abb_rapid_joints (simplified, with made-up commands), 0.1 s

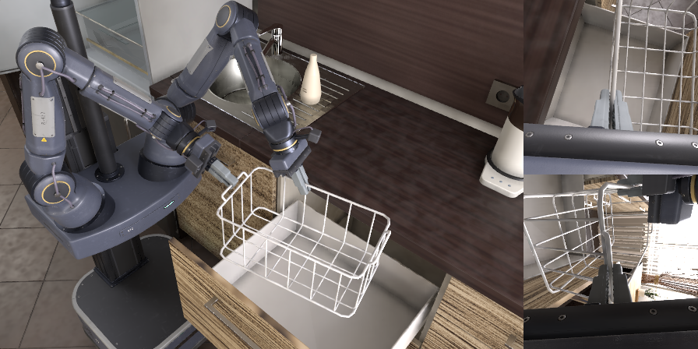R joints -80 34 -24 119 83 -41 35, 426 94 528, 89 14 -43, 42 9 90, 6. L joints 20 25 39 96 -58 57 52, 552 225 497, 43 11 -90, 22 -98 -1, 4. Torso joints 447. Camera 1069 -481 1318, -51 54 -67, 73 68 0
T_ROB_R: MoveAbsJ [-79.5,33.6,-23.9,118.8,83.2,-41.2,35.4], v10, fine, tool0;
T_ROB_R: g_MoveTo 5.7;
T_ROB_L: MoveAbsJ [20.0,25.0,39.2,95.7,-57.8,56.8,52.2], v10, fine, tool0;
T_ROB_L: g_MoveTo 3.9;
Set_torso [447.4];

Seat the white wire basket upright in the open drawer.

T_ROB_R: MoveAbsJ [-77.2,40.6,-22.2,115.8,93.3,-39.0,32.3], v400, fine, tool0;
T_ROB_R: g_MoveTo 0.5;
T_ROB_L: MoveAbsJ [20.7,29.4,36.1,99.7,-63.6,48.7,54.4], v400, fine, tool0;
T_ROB_L: g_MoveTo 0.0;
